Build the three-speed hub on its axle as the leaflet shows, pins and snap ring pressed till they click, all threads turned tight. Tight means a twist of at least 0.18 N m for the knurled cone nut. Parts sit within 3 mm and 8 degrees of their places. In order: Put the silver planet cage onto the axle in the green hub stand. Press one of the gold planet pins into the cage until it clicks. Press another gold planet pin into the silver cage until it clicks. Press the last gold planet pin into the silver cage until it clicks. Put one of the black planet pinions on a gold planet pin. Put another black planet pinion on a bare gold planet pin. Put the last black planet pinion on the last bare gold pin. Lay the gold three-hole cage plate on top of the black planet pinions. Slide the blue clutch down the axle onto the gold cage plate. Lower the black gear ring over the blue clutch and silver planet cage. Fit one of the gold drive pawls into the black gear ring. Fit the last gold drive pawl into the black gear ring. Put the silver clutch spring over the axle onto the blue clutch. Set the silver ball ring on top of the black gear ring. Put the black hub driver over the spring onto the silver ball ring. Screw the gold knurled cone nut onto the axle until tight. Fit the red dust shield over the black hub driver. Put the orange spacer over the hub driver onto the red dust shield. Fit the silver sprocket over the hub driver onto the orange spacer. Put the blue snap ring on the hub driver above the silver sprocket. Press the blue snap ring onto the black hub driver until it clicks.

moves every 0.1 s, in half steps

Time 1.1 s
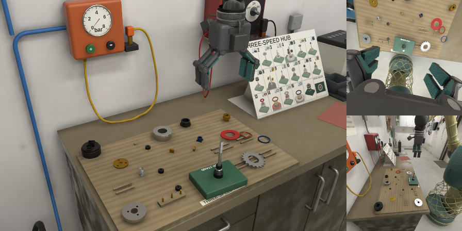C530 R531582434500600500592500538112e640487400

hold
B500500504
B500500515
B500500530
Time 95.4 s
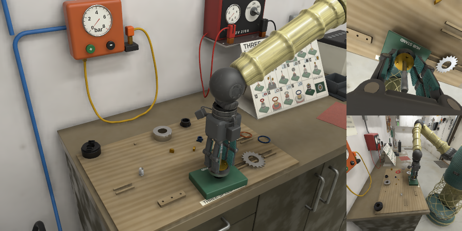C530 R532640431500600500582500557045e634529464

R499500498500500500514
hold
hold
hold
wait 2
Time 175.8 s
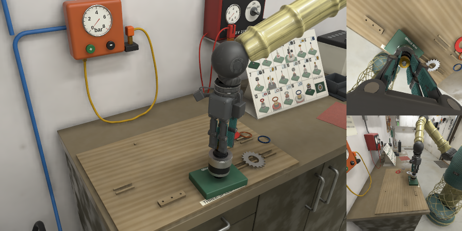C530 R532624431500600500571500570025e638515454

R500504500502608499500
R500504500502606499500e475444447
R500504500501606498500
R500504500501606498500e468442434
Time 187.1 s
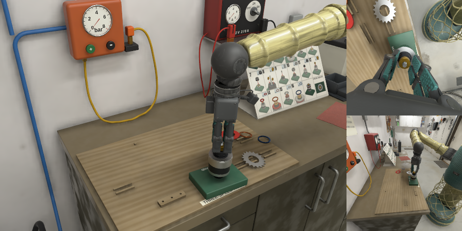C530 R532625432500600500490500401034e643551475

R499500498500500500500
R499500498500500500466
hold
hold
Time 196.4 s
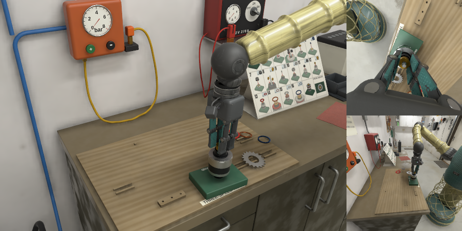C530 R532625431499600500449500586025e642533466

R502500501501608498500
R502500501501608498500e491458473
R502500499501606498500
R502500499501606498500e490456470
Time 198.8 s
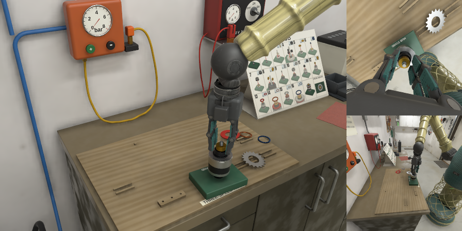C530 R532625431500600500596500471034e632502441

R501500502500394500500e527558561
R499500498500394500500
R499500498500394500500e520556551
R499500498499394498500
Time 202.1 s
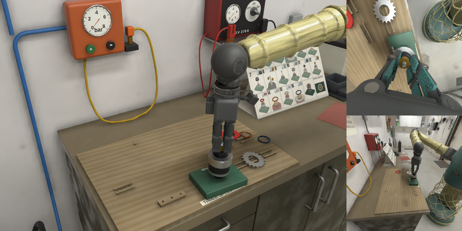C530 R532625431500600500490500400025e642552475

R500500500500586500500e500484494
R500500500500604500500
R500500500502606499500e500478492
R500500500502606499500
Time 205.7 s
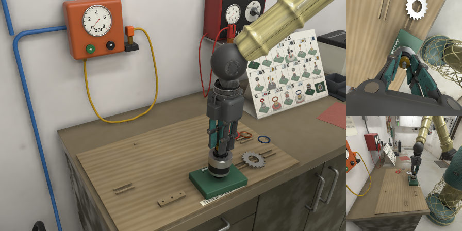C530 R532626431500600500559500419024e626493429

R502500499500504500513
hold
hold
hold
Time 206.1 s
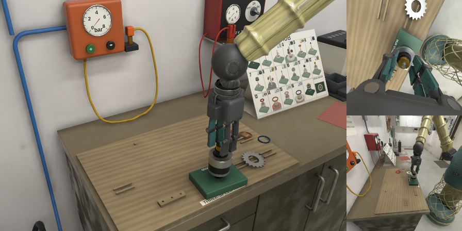C530 R532626431500600500558500418038e626493429

hold
hold
R500474506500494500500e521502507
R501452512500488500540e540502510
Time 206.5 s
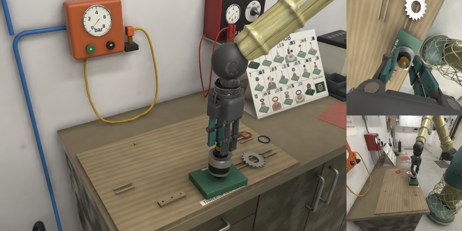C530 R532624432500600500559500419038e628493430

R506452521500482500540e544508517
R510466528500476500539
R508480537500470500500
R510490543500466500500
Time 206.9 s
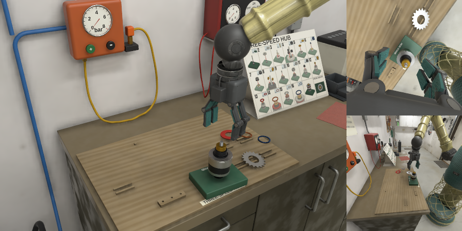C530 R534615438500600500572500431081e637496434

R510500543500464500500e530536544
R510508543498464501500
R510518543498464501500
R511524542500464500500
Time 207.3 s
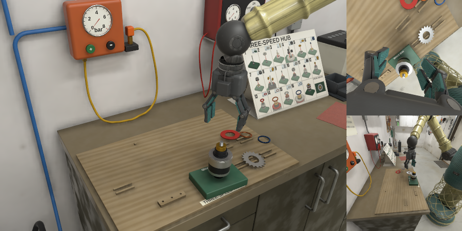C530 R536617448499600499588500453081e643505444

R511524542502464499500e517540539
R510524543500464500500
R510526543500464500500
R511526541500464500500
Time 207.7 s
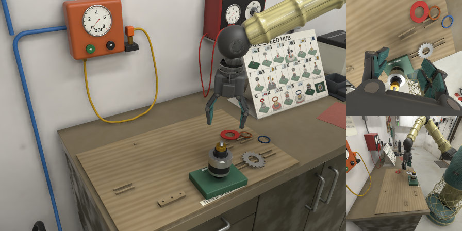C530 R539623457500600498598500479081e647513452

R511524541500464500500e517540531
R511526541500466500500e517542531
R510528543500466500500e514540529
R510528545500464500500
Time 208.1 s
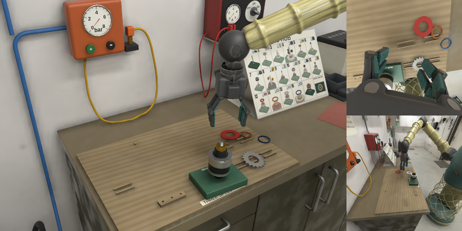C530 R541629467500600498600500506081e651522458

R511528542500464500500
R511530541500464500500
R510530543500464500500
R510532543500466500500e510540522
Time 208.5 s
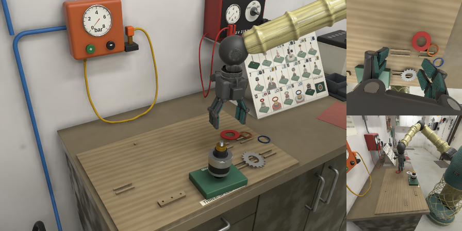C530 R544635476501600497594500533081e652530463

R511532542500466500500e510540522
R511532541500464500500e508536521
R509530541500464500500
R508532539500466500500
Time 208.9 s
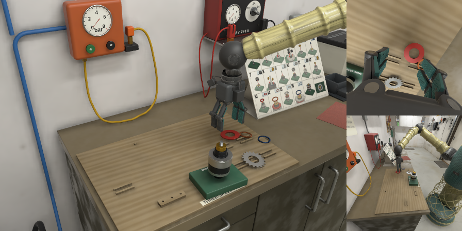C530 R546642486502600497582500557081e654538468

R510530537500470500500
R509528533500472500500
R506528523500480500500e501524510
R503530512500490500500e498520509
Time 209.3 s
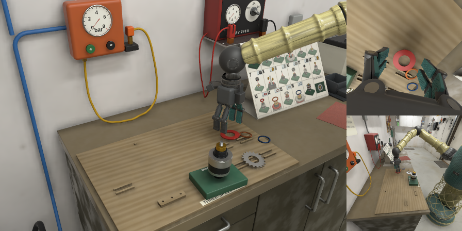C530 R548649493502600497569501573081e654544471

R501520504e497510505
R500508500e499502502
hold
hold
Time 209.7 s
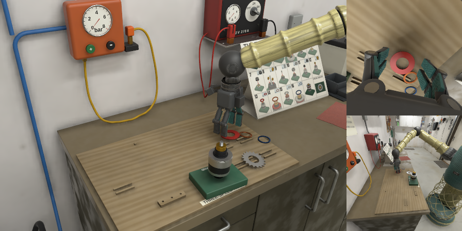C530 R548652494502600497568501574081e654545471

hold
R497512497505500503500
R497524495507500504500
R498526494
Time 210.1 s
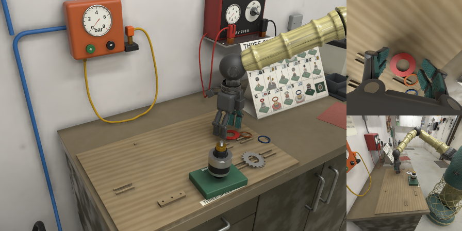C530 R548655493501600500568500574081e654545471

R499518498
R500508500
hold
R499498498501500502460
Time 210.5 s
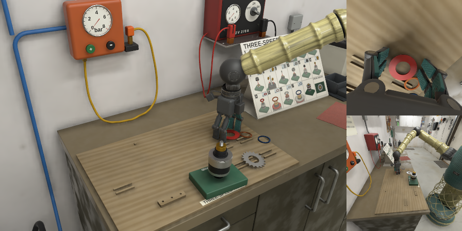C530 R548657493501600500568500574081e653546472

R499500498501500502460
R502500499500500500460
R500504500499500498490
R500504500499500498490
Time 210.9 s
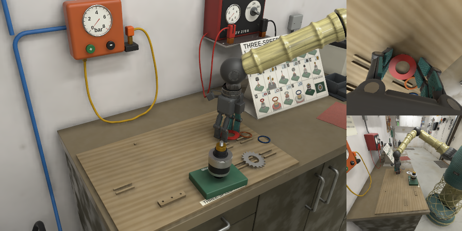C530 R548657493500600500568500574066e653545472

R500504500500500500490
hold
hold
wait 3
R499480498e508498498
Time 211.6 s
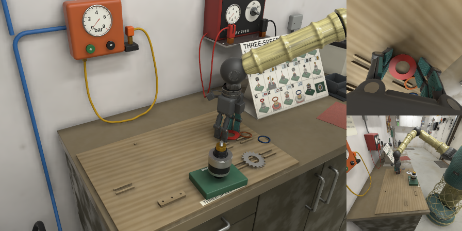C530 R548657493500600500568500574066e654545472

R498456492e512490492
R493442473e509478487
R487440452e500470485
R481438437e495464483
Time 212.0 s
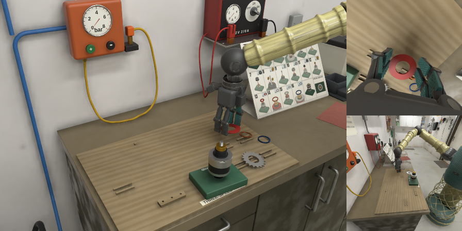C530 R547646488500600500568500574066e656541469

R477436432e493462481
R479434429e490462480
R478434427e490460480
R478436425e488460478
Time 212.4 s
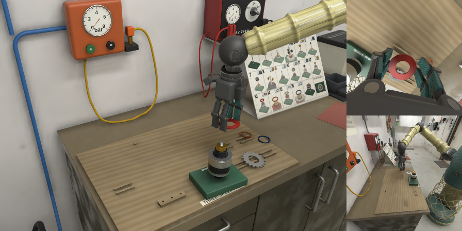C530 R542632473500600501568500574066e654533465

R477438423e484460477
R477440423e483462476
R475442424e481462476
R478456425e478466479
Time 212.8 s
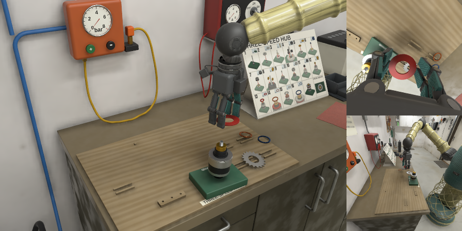C530 R537619456500600501568500574066e651524459

R478474425e472470481
R477494423e464474483
R477508423e458478484
R481516437e462484490
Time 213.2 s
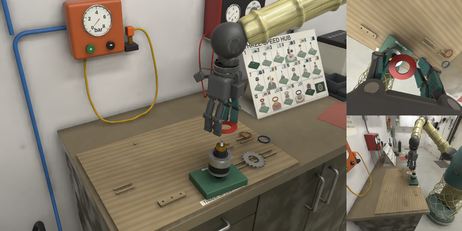C530 R532616440500600501568499574066e643517455

R488520456e472494495
R494526477
R497528490
R497518497
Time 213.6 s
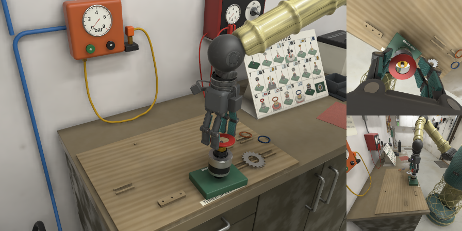C530 R530622433500600500568500574066e638516455

hold
hold
hold
hold
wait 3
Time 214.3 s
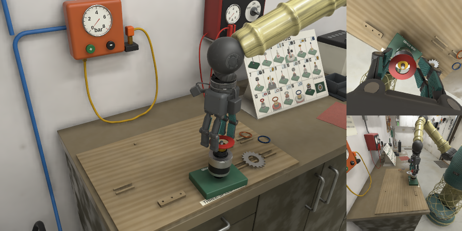C530 R530622433500600500568500574066e637517455

hold
R500512500
R500524500
R500520500
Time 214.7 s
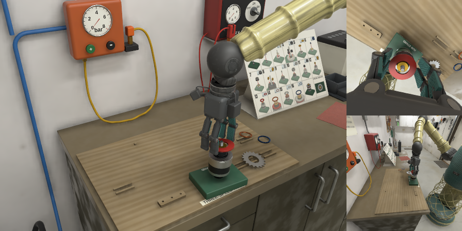C530 R530626434500600500568500574066e636517455

R499510498
R501508498
R499510498
R500508500
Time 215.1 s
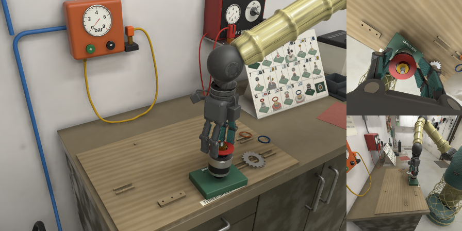C530 R530627433500600500568500574066e635517455

Re500508506
R500504500
hold
hold
hold
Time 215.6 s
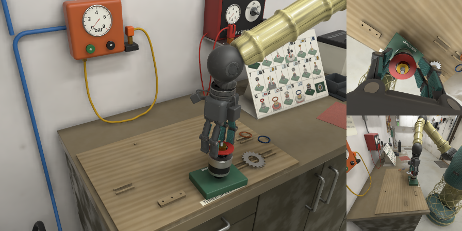C530 R530627433500600500568500574066e636518456

R498502501
hold
hold
R499500496
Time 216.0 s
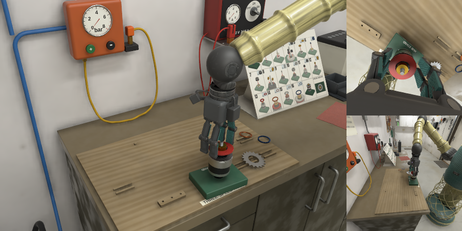C530 R530628434500600500568500574066e635518456

hold
R501500496
R503500497
hold
hold
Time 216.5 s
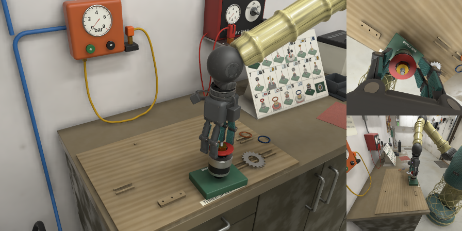C530 R530628434500600500568500574066e636518456

R502500499
hold
R500498500
hold
hold
R499500498
hold
R501500498
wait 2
R501506498
